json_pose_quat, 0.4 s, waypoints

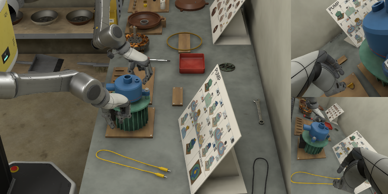R 582 -328 225, 0 0 -100, 71 70 0, 9, tips 16 32 134, 17 69 136, 7 47 81, -11 44 71. L 625 110 99, 0 -2 -100, -100 4 0, 18, tips 16 -33 134, 25 -67 135, 7 -67 135, -10 -44 71. Base. Camera 798 -1569 1246, -7 80 -59, 100 6 -4
{"right": {"position": [0.582, -0.328, 0.225], "rotation": [0.000, -0.384, -0.923, -0.002], "gripper": 0.009, "thumb": [0.016, 0.032, 0.134], "index": [0.017, 0.069, 0.136], "middle": [0.007, 0.047, 0.081], "ring": [-0.011, 0.044, 0.071]}, "left": {"position": [0.625, 0.110, 0.099], "rotation": [0.005, 0.692, -0.722, 0.006], "gripper": 0.018, "thumb": [0.016, -0.033, 0.134], "index": [0.025, -0.067, 0.135], "middle": [0.007, -0.067, 0.135], "ring": [-0.010, -0.044, 0.071]}, "base": [0.000, 0.000, 0.000]}

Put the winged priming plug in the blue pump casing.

{"right": {"rotation": [-0.001, -0.388, -0.922, -0.001], "thumb": [0.015, 0.033, 0.134], "ring": [-0.011, 0.044, 0.070]}, "left": {"position": [0.628, 0.115, 0.070], "rotation": [-0.001, 0.675, -0.737, 0.002], "gripper": 0.017, "thumb": [0.016, -0.034, 0.134]}, "base": [0.000, 0.000, 0.001]}
